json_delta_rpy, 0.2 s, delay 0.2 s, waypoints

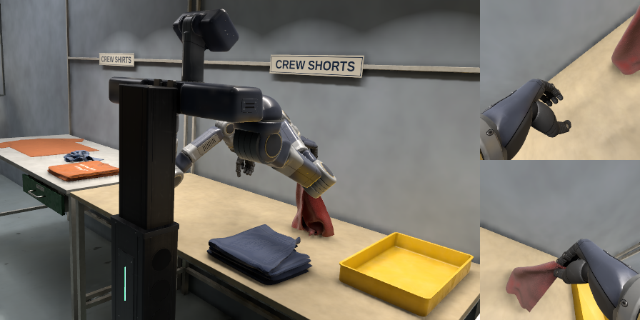R 612 -11 288, 23 -4 -97, 94 -25 24, 0, tips 14 41 125, 21 54 127, 3 52 126, -13 47 122, -28 48 109. L 565 264 202, 0 0 -100, -100 0 0, 47, tips 15 -16 124, 21 -78 125, 4 -78 125, -12 -78 122, -28 -80 109. Base. Camera -710 -883 612, 72 66 -20, 69 -73 6

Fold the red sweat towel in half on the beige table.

{"right": {"position": {"x": -3.5, "y": 15.4, "z": 92.6}, "rotation": {"roll": -2.9, "pitch": -7.5, "yaw": 9.7}, "thumb": {"thumb_x": 6.3, "thumb_y": 39.3, "thumb_z": -21.4}, "index": {"index_x": -2.5, "index_y": -24.7, "index_z": -11.3}, "middle": {"middle_x": 1.4, "middle_y": -12.1, "middle_z": -6.6}, "ring": {"ring_x": 0.0, "ring_y": -0.1, "ring_z": 0.0}, "little": {"little_x": 0.1, "little_y": 0.0, "little_z": 0.0}}, "left": {"position": {"x": -0.4, "y": 0.4, "z": -0.4}, "rotation": {"roll": -0.1, "pitch": -0.6, "yaw": 0.4}, "thumb": {"thumb_x": -0.4, "thumb_y": 0.6, "thumb_z": -0.2}, "index": {"index_x": -0.2, "index_y": -1.6, "index_z": -0.4}, "ring": {"ring_x": 0.2, "ring_y": 0.2, "ring_z": -0.4}, "little": {"little_x": 0.1, "little_y": -0.1, "little_z": 0.0}}, "base": {"forward": 0.4, "left": 0.2, "turn_left": 0.0}}
